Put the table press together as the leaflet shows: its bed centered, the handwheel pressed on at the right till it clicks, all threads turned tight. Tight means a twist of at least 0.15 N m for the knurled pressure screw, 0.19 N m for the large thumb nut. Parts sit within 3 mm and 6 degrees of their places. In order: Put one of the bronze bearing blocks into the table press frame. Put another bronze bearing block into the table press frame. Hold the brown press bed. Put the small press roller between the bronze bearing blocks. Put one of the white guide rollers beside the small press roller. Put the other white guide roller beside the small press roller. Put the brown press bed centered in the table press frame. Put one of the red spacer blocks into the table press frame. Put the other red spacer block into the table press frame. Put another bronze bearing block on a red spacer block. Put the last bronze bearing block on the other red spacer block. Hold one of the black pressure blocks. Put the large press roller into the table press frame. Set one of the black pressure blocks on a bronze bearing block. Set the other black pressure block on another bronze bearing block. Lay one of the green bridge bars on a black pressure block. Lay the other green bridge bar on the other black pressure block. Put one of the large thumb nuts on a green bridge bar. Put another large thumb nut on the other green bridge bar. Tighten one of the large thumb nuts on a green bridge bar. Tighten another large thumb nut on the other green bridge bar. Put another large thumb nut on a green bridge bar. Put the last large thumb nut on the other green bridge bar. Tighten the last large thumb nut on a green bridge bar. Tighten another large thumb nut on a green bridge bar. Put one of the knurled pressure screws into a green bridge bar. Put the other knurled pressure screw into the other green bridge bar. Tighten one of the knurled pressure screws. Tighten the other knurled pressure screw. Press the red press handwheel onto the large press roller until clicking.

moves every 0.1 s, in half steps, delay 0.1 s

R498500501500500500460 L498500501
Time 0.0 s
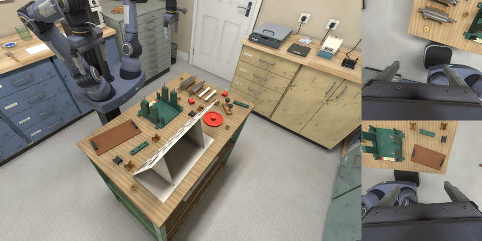C548 R417598413500600500453500412110e354566451 L488619549500600500453500412110e421569587

R503508492500506500460
R511522477500518500460
R519540460500530500500
R525554446500540500500
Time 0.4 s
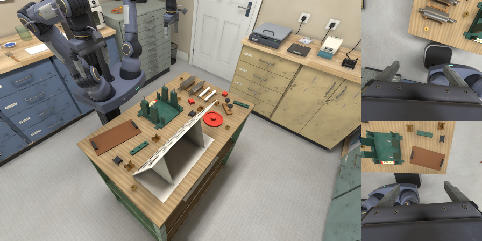C548 R419603408500600500442500418097e356567446 L488619549500600500453500412110e421569587

R530564437499548498460
R532566433499550498469
R532566432500550500500 L498498501
R532566432500552500500
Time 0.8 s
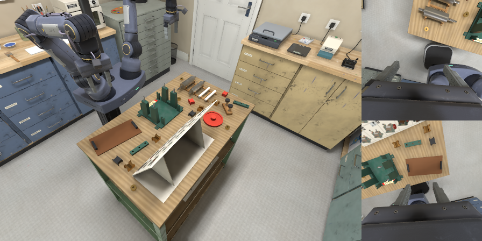C548 R426617393500600501417500445052e360571432 L488619549500600500453500412110e421569587

R532568432497552499500
R532568432497552499500
R532566433499552498500
R532566433499550498500
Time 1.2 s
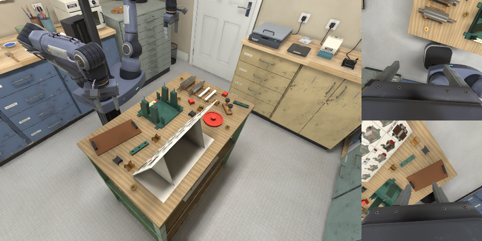C548 R433632379500600500402500481052e367578419 L488619549500600500453500412110e421569587

R534568433500552500500
R532568433498552501500e540546445
R530568437497550499500e537546451
R528572438499552498500
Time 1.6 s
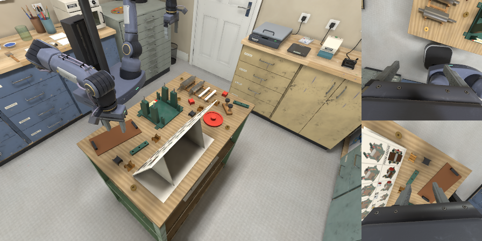C548 R441647364499600500402499519052e376588407 L488619549500600500453500412110e421569587

R526576443499552498500
R524582449497552499500
R519584462497548499500
R511584477500544500500
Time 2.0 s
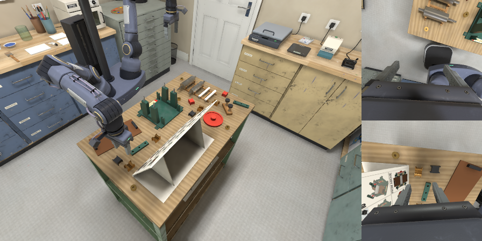C548 R446665353500600500416500554052e384598400 L488619549500600500453500412110e421569587

R504574489500532500500
R501552497497514499500e500520487
R498532501
hold
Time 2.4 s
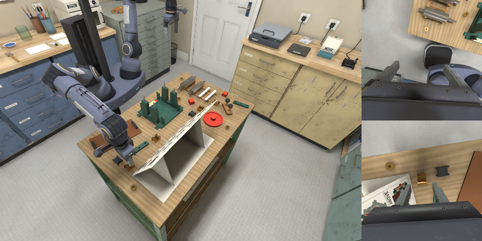C548 R447678351500600500425500567052e385602397 L488619549500600500453500412110e420569587

hold
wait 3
R497496504
hold
hold
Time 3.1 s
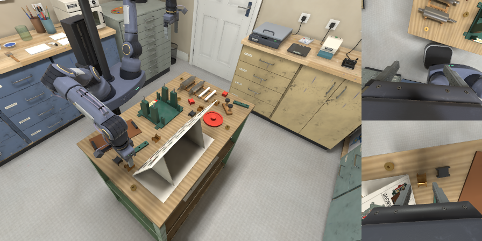C548 R447678351500600500425500566052e385602397 L488619549500600500453500412110e421569587

R498502501
R498522501502498499500
R499544503502496499500
R499550503
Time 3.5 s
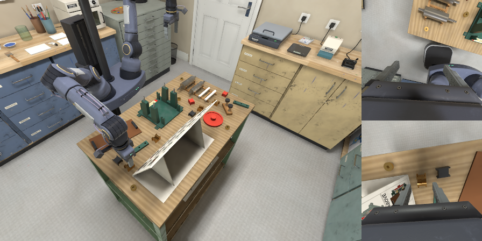C548 R447681351500600500424500566052e385604396 L488619549500600500453500412110e421569587

R499542503500500500467
R498524501
hold
R498500501
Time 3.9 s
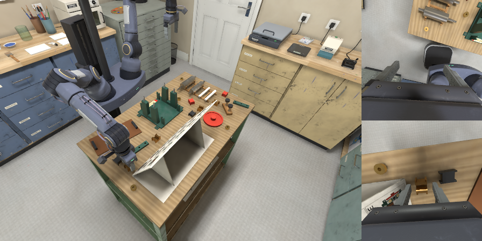C548 R447689351500600501424500565045e386606395 L488619549500600500453500412110e421569587

hold
hold
hold
hold
R500480504500494500500
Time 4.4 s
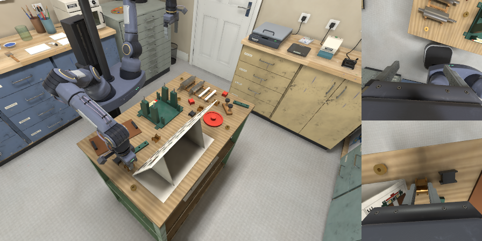C548 R447689351500600501424500565029e386606395 L488619549500600500453500412110e421569587

R500462509500486500500
R504452527500472500500
R505454548500458500500
R507456565500448500500e480468518
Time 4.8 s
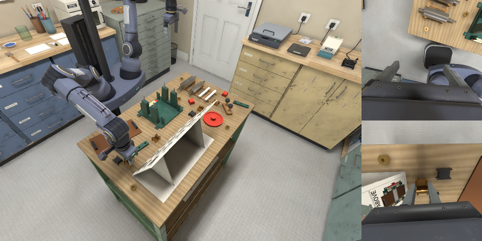C548 R448681357500600501413500549029e384601397 L488619549500600500453500412110e420569587

R507458574500444500500e478468519
R508464578500442500500e483470519
R509466580500440500500
R509468575500444500500
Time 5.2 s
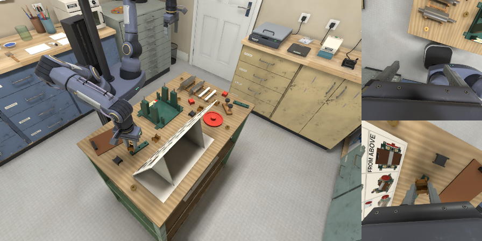C548 R450673373500600500400500507029e380594402 L488619549500600500453500412110e421569587

R507472565502452499500
R505478553502462499500
R503486539500474500500
R501492521500486500500
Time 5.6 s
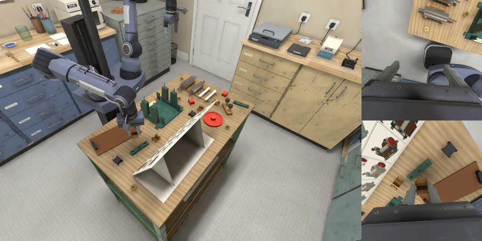C548 R451669384500600500403500478029e378590405 L488619549500600500453500412110e421569587

hold
hold
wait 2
B500500499
B499503493
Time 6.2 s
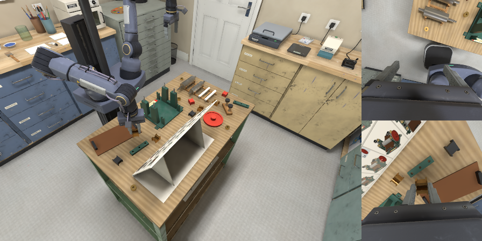C548 R451668385500600500403500476029e378590405 L488619549500600500453500412110e421569587

B498508481
B497513467
B496518454
R499496503 B496522444
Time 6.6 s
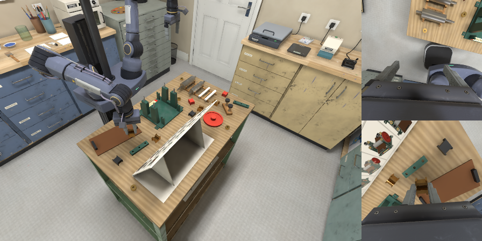C548 R443669384500600500401500483029e369590411 L491619545500600500447500415110e428569588

B495525435
B495527429
B494529425
B494529425
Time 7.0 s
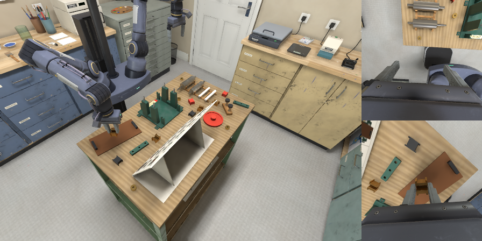C548 R418668385500600500400500503029e351590427 L498619533500600500431500428110e446569588

B495528427
B495526434
B495524440
B496520449
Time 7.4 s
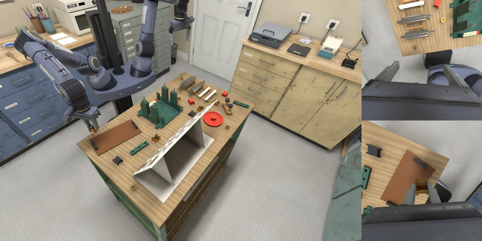C548 R394668392500600500403500524029e338590446 L503619519500600500417500444110e462569584

B497515461
B498509476
B499504489
hold
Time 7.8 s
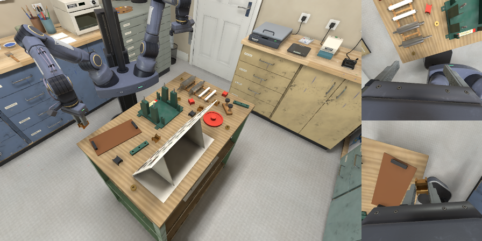C548 R383668397500600500406500534029e333590454 L504619513500600500412500452110e469569582

hold
hold
hold
R518490509500492500500 L514512491500496500460
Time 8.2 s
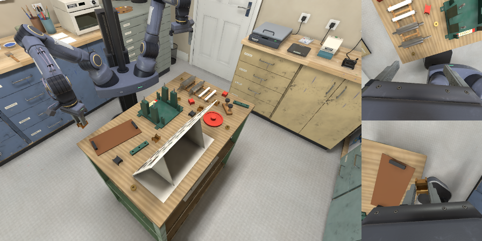C548 R382668397500600500406500534029e333590454 L504619513500600500412500452110e469569582

R538482519500484500500 L530528479500494500460
R561476526500476500500 L549542468500490500460
R573472532500470500500 L559550461500488500460
R580468537500466500500 L567556455500486500463
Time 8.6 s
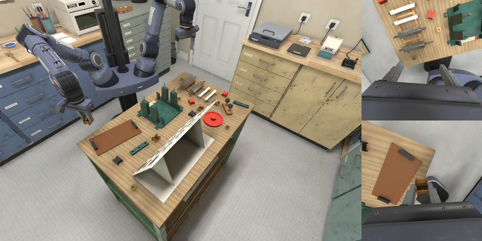C548 R394664402500600500402500517029e338589453 L513628506499600501416500446074e474568573

R583466538500464500500e534504484 L566558453499486498500
R583466538500464500500e537508480 L566558453499486498500
R584466537500464500500e543508479 L568560452497486499500
R584466537500464500500e549508481 L568560452497486499500
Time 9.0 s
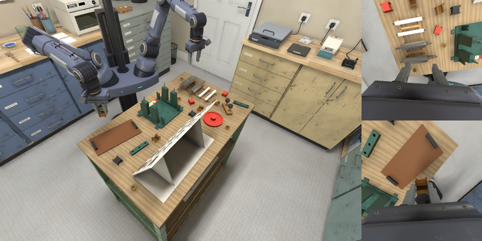C548 R412657409500600500400500491029e346590449 L528640495499600501422500438052e483570557

R584466537499464498500 L568558452499486498500
R583468538499464498500 L568558452499486498500
R580468537500466500500 L566556453499486498500
R583466540500464500500 L567558450499484498500
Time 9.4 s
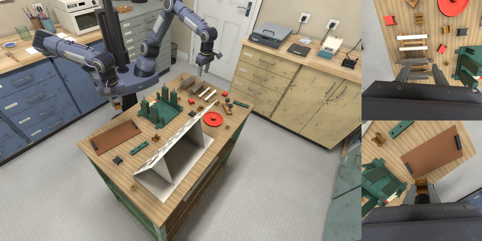C548 R431650417500600500407500464029e358591446 L543653484500600501429500430052e493577542

R583468538500464500500e572518488 L565558451499486498500
R584472537500464500500 L565558451497486499500
R582478536500466500500 L564556454497486499500
R581488539499466498500 L558554459499488498500
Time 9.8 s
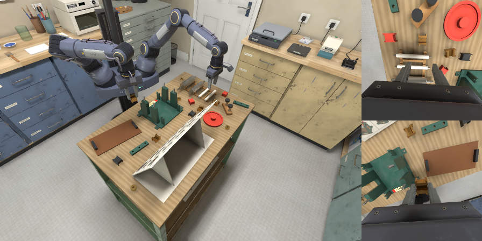C548 R450645425500600500420500441029e375594445 L558667473500600500437500422052e503590527

R575504535499468498500 L547550464499490498500
R557526526500470500500 L527544478499494498500
R535544517500474500500 L510536493
R512548507499484498500e510526484 L499518498
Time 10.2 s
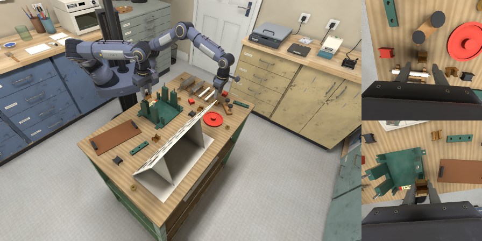C548 R463650430499600500435500424029e386599445 L565677468500600500441500419052e508600520

R499540503
R496522500502498499500 L496498500
hold
R496498502500500500500
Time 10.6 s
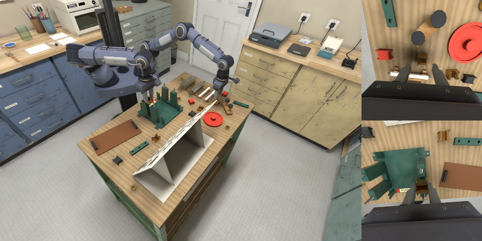C548 R463656430500600500438500422029e386601443 L565678468500600500441500419052e508600520

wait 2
R498498501
L496496502
L494496501
hold
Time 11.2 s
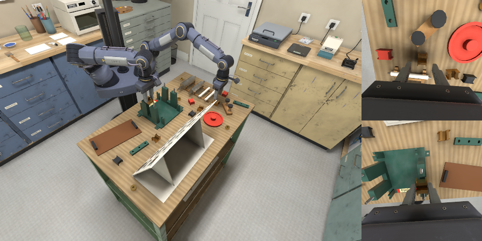C548 R463656430500600500437500422029e386601443 L564678468500600500441500419052e508600521

hold
hold
R497506499 L498522501
R497512499 L500544500
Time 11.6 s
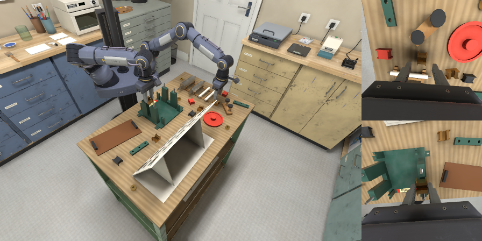C548 R463656430500600500437500422029e386601443 L564679468500600500441500419052e509600520

R497516499 L498552501501502502500
R498512501 L499540503500502500467
R496512502 L498524501500500500500
R496516502 L496506502
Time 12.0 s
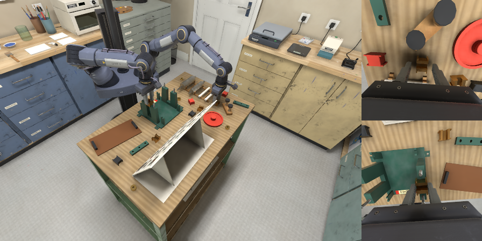C548 R463660430500600500437500422029e386602442 L564689468500600500440500420049e510604519

R496530502
R498542501 L498498501
R498548501
R498552501e502524486
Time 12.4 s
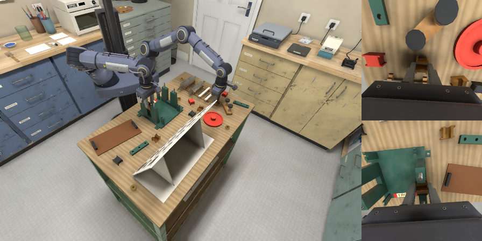C548 R463669430500600500437500422029e386605441 L564689468499600500440500420029e510604519

R498546501e502524486
R496538502e502520490
R496522502
hold
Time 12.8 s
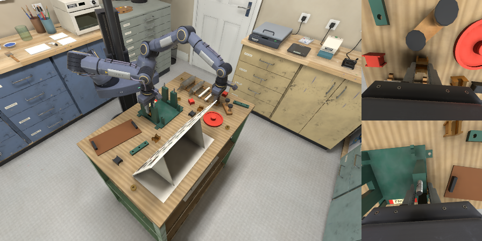C548 R463677430500600500437500422029e386609439 L564689468499600500440500420029e510604519

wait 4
R496498500
hold
hold
hold
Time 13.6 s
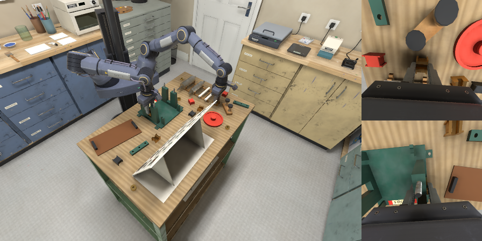C548 R463677430500600500437500422029e385609439 L564689468499600500440500420029e510604519

R496498502500500500510
R496498502500500500508
hold
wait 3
R498488501 L496484502
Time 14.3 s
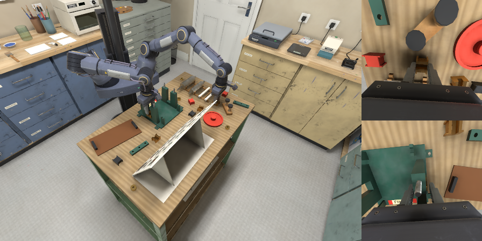C548 R463677430500600500437500422037e385609439 L564689468500600500440500420029e510604519

R498466501 L496462502
R498442501 L496434500
R496422502 L491410500
R496414502 L480398501
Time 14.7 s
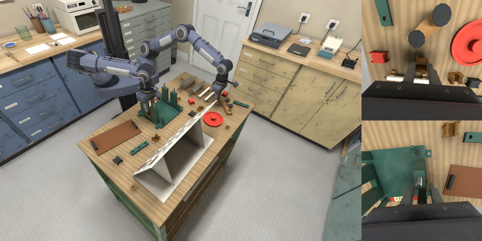C548 R463668430500600500437500422037e385604441 L564679468500600500440500420029e508600520

R496422500500502500500e504482513 L466398499500502500500
R484444490500504500500 L450408497
R464472475500508500500 L431418495
R444496462500510500500 L415432494
